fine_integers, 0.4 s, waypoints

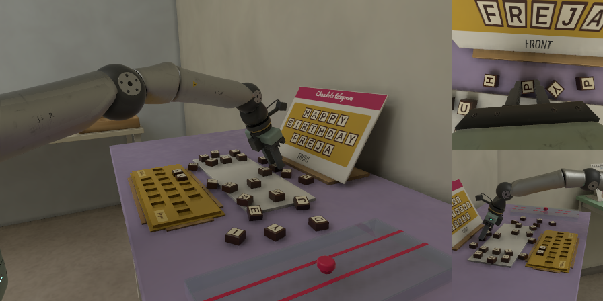R 785 358 24, 43 7 -90, 17 -98 0, 27. Camera 325 -421 322, 35 90 -27, 93 -38 -4
78503,35753,2419,-30136,-2653,-6979,2734

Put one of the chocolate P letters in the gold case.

78488,35768,3911,-30135,-2654,-6980,2386
